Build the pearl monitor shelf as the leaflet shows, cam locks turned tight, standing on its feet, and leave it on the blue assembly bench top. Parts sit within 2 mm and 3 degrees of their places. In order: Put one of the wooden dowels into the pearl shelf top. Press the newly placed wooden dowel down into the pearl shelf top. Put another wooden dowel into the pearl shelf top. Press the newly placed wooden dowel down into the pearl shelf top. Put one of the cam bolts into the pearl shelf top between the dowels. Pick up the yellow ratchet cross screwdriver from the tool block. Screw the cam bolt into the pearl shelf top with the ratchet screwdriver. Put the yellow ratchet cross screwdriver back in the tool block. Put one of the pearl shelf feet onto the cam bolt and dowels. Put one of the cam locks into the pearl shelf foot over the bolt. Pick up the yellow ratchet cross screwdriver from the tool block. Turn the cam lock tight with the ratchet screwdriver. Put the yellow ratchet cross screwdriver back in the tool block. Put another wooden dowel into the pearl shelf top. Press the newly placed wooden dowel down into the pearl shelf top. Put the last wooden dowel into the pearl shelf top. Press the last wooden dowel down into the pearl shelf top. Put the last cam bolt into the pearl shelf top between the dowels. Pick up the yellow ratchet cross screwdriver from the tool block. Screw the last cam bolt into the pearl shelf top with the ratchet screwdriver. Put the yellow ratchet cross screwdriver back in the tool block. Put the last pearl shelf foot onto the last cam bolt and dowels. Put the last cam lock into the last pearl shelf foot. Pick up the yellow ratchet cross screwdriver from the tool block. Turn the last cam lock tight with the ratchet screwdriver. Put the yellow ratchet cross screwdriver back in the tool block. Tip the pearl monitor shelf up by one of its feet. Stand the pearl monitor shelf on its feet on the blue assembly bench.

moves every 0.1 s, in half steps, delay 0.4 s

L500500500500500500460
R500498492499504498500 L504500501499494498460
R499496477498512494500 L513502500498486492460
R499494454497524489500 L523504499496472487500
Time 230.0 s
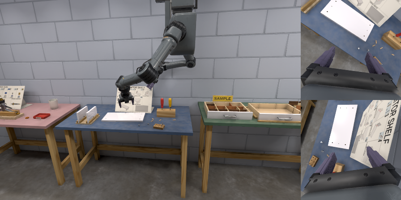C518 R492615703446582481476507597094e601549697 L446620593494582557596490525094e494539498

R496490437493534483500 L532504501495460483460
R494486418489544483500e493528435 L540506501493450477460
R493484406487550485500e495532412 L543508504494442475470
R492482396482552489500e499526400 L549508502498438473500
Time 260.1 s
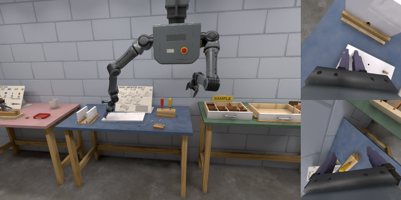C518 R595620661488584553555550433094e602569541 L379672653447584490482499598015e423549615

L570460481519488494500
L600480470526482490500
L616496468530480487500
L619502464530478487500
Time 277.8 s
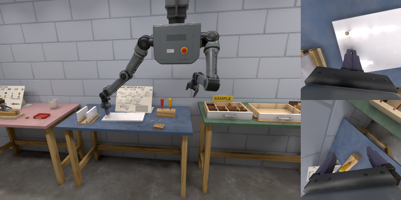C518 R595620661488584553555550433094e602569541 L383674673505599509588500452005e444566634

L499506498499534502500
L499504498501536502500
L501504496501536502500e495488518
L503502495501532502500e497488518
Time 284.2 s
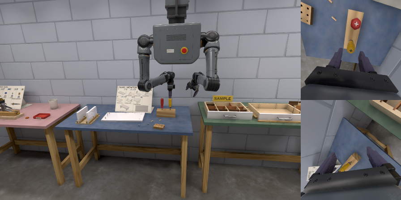C518 R595620661488584553555550433094e602569541 L546630667500600500517500599050e486582600

L498574499499498498500
L498564499
L498546501
L499530502
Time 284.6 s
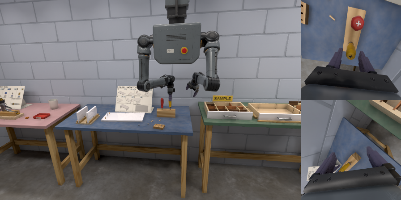C518 R595620661488584553555550433094e602569541 L546641667499600500516500599050e484582602

L500514500
hold
hold
L500500500500500500460
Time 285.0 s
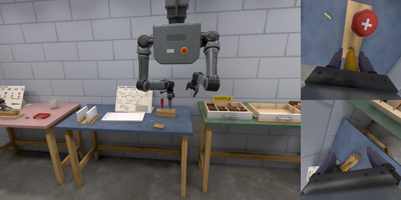C518 R595620661488584553555550433094e602569541 L545654667500600500515500599050e483582604

L500500500500500500460
L500500500500500500460
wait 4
L500500500500500500460
L500500500500500500472
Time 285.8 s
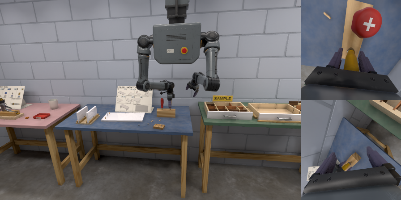C518 R595620661488584553555550433094e602569541 L545655667500600500515500599050e482582604

hold
hold
hold
hold
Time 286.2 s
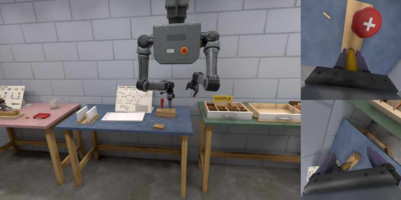C518 R595620661488584553555550433094e602569541 L545655667500600500515500599027e482582604

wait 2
Le497500511
hold
Le497500518
Le495500526
Le499500525
Le499500525
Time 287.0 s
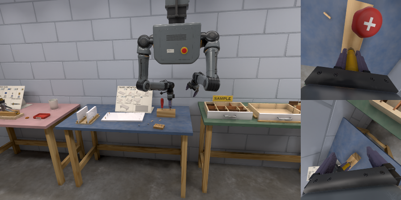C518 R595620661488584553555550433094e602569541 L545655667500600500515500599027e482582606

Le498500530
Le498498534
Le497496539
L501500502e494496542
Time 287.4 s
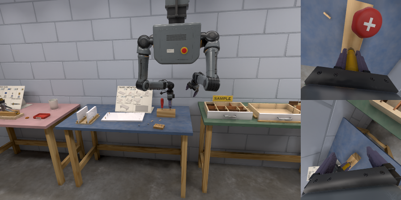C518 R595620661488584553555550433094e602569541 L545655667500600500515500599027e481582610

Le492494544
Le490490549
Le487488554
Le486484558
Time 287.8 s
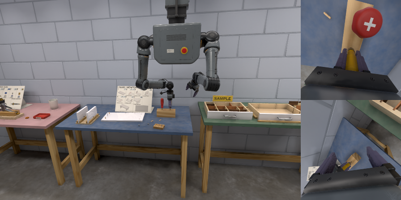C518 R595619661488584553555550433094e602569541 L545655667500600500515500599027e480582617

Le485482561
Le485478563
Le485474563
Le488470564
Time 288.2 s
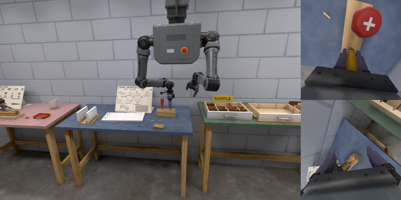C518 R595620661488584553555550433094e602569541 L546655667500600500515500599027e478580628

L500496500e492470559
L500480500e497480539
L500458500e502484529
L502442499e503474545
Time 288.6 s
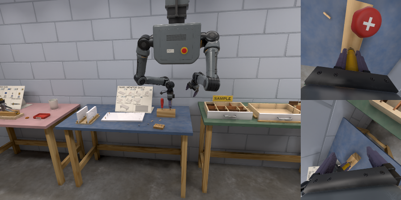C518 R595619661488584553555550433094e602569541 L546655667500600500515500599027e474575642

L502430501e502442585
L503420503e505410615
L499412502e512392617
L498400501e517380606
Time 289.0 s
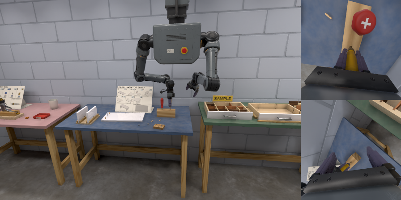C518 R595620661488584553555550433094e602569541 L545650667500600500515500599027e473570652

L498388501e521372592
L476406518497486503500e501378566
L440446543496462507500e466396539
L416480561497446509500e444408521
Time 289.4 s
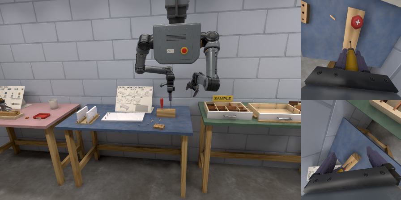C518 R595620661488584553555550433094e602569541 L546633667501600501515499599027e474553673

L407502565498440509500e440416510
L404512564500438506500e434438495
L399514560500438506500e425472479
L395514554500440508500e424490470
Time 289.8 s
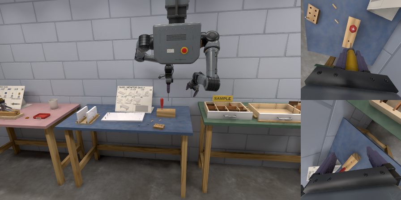C518 R595619661488584553555550433094e602569541 L539615672498600499501501600027e473527688

L394514551502440508500e427494465
L393514547504440507500e430492462
L389516541504440507500e436494461
L388516536504440507500e437496456
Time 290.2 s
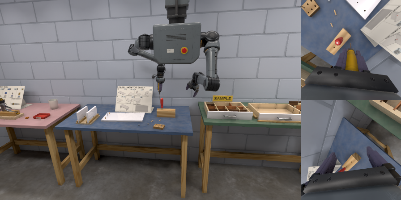C518 R595620661488584553555550433094e602569541 L518617686493600496456500590027e458514687

L386516530506440505500e440496453
L386514524506438505500
L385514520506438507500
L383516514508438506500
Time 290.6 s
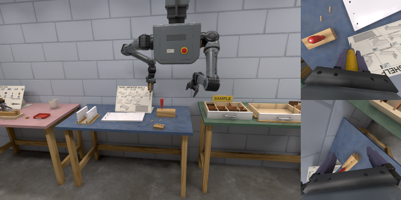C518 R595619661488584553555550433094e602569541 L494620696490599494420495560027e442513679

L383516508507438504500
L383516500507436504500
L384516495509434503500
L386516488509434503500
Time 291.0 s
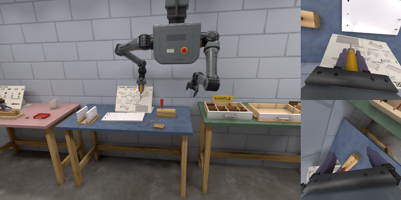C518 R595620661488584553555550433094e602569541 L468623702489599493402490516027e430512669

L386516482507434504500
L390516474507432504500
L397516468509432502500
L401516463511434501500
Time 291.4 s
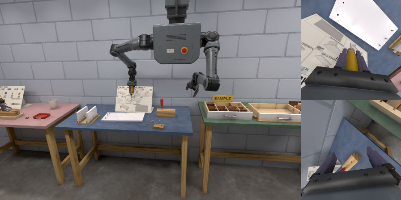C518 R595620661488584553555550433094e602569541 L442627703490599493407488466027e421512658

L406516459509434502500
L429512465506446500500
L462506478504468499500
L482504489502484499500
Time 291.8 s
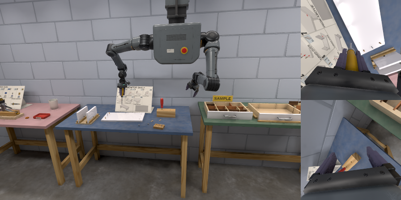C518 R595620661488584553555550433094e602569541 L418631697491599494437489423027e415512648

L487504491502488499500e495510485
L486502489502486499500e493518477
L483502486502486499500e493518477
L484502490502486499500e496518478
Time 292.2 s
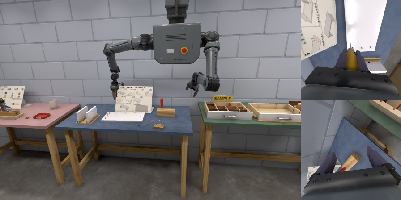C518 R595620661488584553555550433094e602569541 L402634690493600495471494405027e412511642

L484502490502486499500e496518480
L484504490502486499500e497520482
L484502490502486499500e498522478
L481502487502482499500e498526471
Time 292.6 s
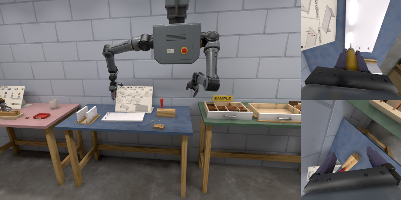C518 R595620661488584553555550433094e602569541 L399635688494600496481495402027e411513638

L478504482502476499500e500530465
L477506480504474499500e500530465
L477506480504474499500e502530466
L475506480502474499500e505530469
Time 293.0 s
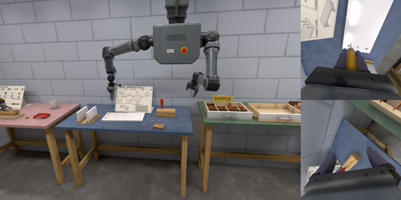C518 R595620661488584553555550433094e602569541 L396635686495600496492496400027e410518633

L474508475503468497500e508538464
L469510465505458496500e513550454
L470512461503460497500e517548459
L479508471501470498500e515534473
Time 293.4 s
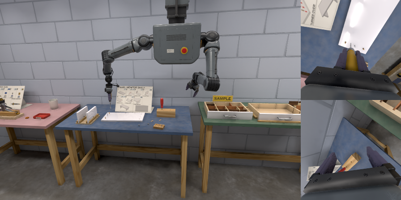C518 R595620661488584553555550433094e602569541 L390637681497600498511498401027e411524625

L488504489502484499500e508520485
L495500497500494500500
L500500500
hold
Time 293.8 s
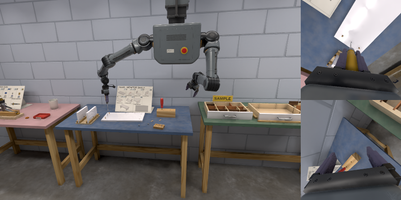C518 R595620660488584553555550433094e602569541 L384639673500600499538500408027e413534617

hold
L501504504
L502514506
L504518505e512520505
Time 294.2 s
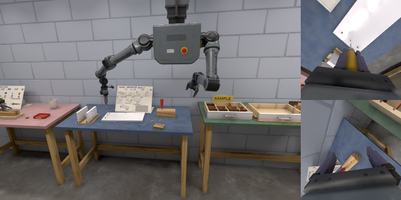C518 R595620661488584553555550433094e602569541 L382640672500600500545500411027e414536615

L502514501e513520500
L500508500e509514502
L499506502e507512502
Le506510500
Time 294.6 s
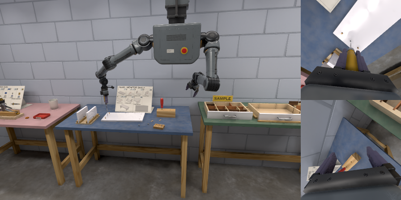C518 R595620661488584553555550433094e602569541 L383641672500600500545500411027e415537616

L501504498
L501504498
hold
hold
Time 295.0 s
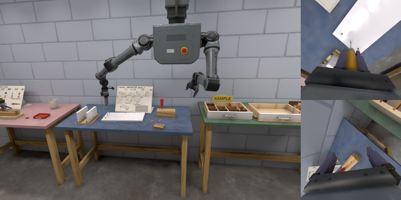C518 R595620661488584553555550433094e602569541 L383643673500600500545500411027e417541617

hold
L498502499
hold
L495504497e506510498
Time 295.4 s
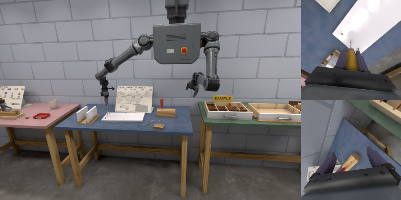C518 R595620661488584553555550433094e602569541 L383644673500600500545500411027e417542617

Le510514497
L497504497
L497506497
L497506497
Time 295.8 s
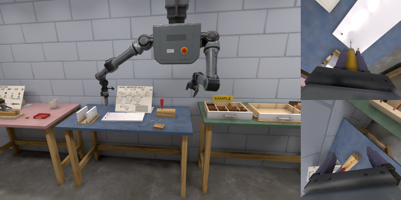C518 R595620661488584553555550433094e602569541 L383644673500600500545500411027e417542617

L499506496501500502500
hold
hold
L500506494
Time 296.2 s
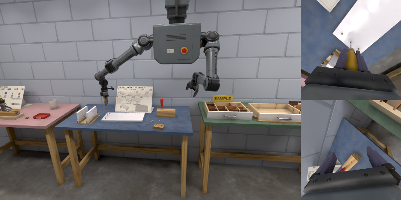C518 R595620661488584553555550433094e602569541 L382644673501600500545500411027e418543617

L500506492
hold
hold
hold
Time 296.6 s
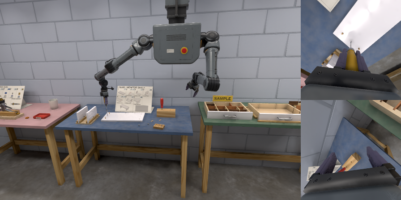C518 R595620661488584553555550433094e602569541 L382644673500600501545501411027e418543617

L503506497498506501500
L503508497498538501500
L501508496500572500500
L503508495500588500500
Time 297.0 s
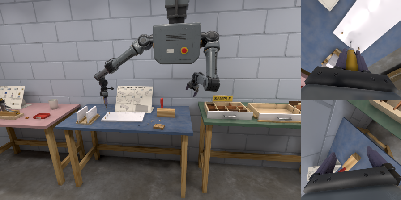C518 R595620661488584553555550433094e602569541 L382644672500600501545501411027e418543616

L505510494498592501500
L505510494498592501500
L506510492500592500500
L505510490500592500500
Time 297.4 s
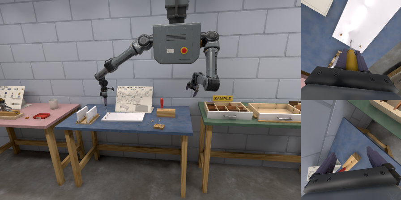C518 R595620661488584553555550433094e602569541 L381644672500600501518501402027e417541616

L504512493498592501500
L502510493498592499500
L502510493498592499500
L506510492498590501500
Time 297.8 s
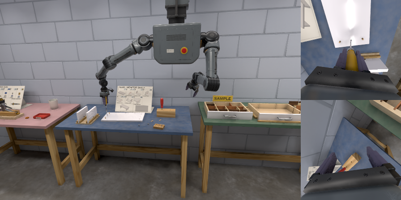C518 R595620661488584553555550433094e602569541 L381644672499600501451501413027e414536617

L507510494498592501500
L504512493498592501500
L505510494498592501500
L507510494499592502500
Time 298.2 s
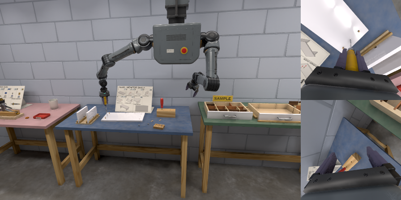C518 R595620661488584553555550433094e602569541 L380644672499600502407500464027e412531620

L505510494499592502500
L502510493500592500500
L505510494500592500500
L508510498498592501500
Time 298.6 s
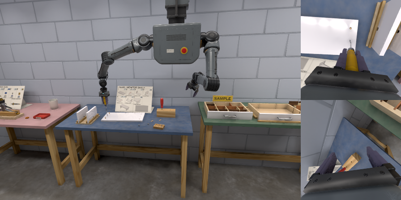C518 R595620661488584553555550433094e602569541 L380644672500600502405499531027e411526623

L508510498498592499500
L507510496498592499500
L507510496498590499500
L508510493498590501500
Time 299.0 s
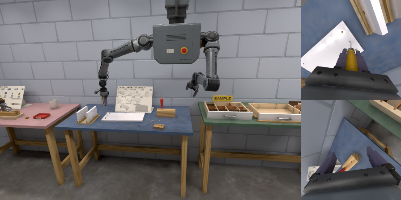C518 R595620661488584553555550433094e602569541 L380644672499600502447498585027e410522625

L506512492500580500500
L507510494498516501500
L504510493498446499500
L503512491499416498500
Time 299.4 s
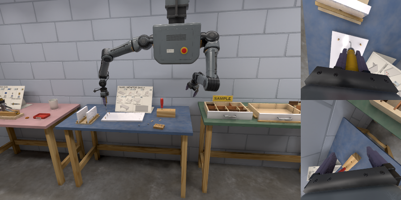C518 R595620661488584553555550433094e602569541 L380644673500600502513498599027e410521628

L503512491499410498500
L504510493498408499500
L504510493498408499500
L506510492498408501500
